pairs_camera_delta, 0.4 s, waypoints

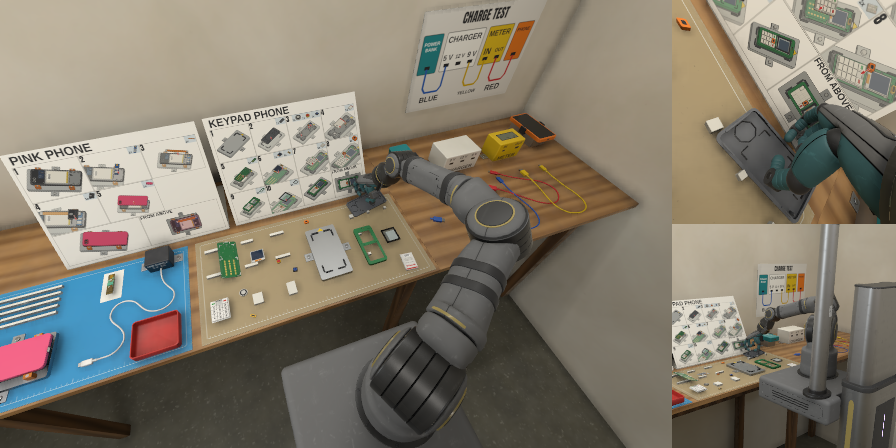R 87 -76 925, 2 67 74, -63 -57 53, 12, tips 14 24 90, 14 59 91, 5 38 54. Base. Camera 692, 0 -62 -78

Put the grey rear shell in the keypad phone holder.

position x=+2 y=+0 z=-4 rotation rx=+0.5 ry=-3.4 rz=+5.3 grip=-1 thumb thumb_x=+0 thumb_y=-1 thumb_z=+1 index index_x=+0 index_y=-2 index_z=+0 middle middle_x=+0 middle_y=-1 middle_z=+1 | base forward=+1 left=-1 turn_left=+0.0
